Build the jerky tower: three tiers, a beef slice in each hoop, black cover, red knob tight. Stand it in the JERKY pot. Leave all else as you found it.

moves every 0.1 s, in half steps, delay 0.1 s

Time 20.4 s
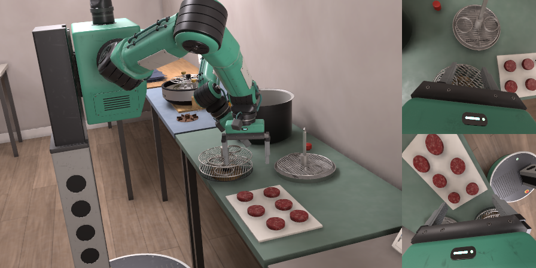C520 R524633557500600500401500514110e497522488 L524634606557582502503500400060e505557692

L419478507e500496494
L443486504
L470492504
hold
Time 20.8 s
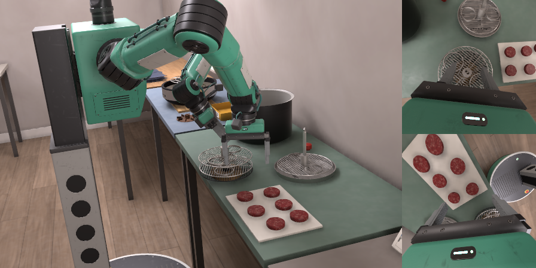C520 R524633557500600500401500514110e497521488 L512631607557582502503500400060e505556691

hold
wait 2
R498498501
R501496496
R505496488499502498500
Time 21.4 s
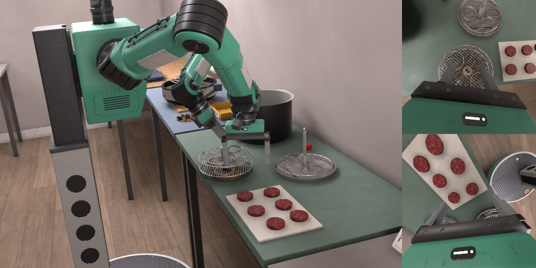C520 R524633556500600500401500514110e497522488 L511631607557582502503500400060e505556691

R509494477499504496500
R512494468497508497500
R515494461497510495500e467518469
R515494455497510495500e459528463
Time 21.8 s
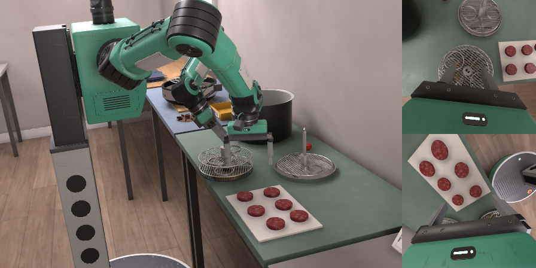C520 R527633551502600498402503518110e491524483 L511631607557582502503500400060e505556691

R516496450497510495500e457532464
R514498449497512495500e456538466
R512504449497514497500e456548466
R508508452497512497500e454558466
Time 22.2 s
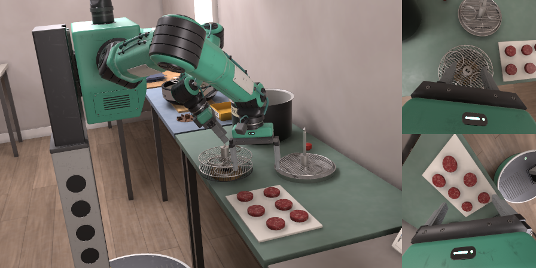C520 R530633541506600497404506526110e481533475 L511631607557582502503500400060e505556691

R506514459499510498500e457568470
R505520470500510500500e462578473
R505524480501508502500e470586479
R502530493501504502500e474600486
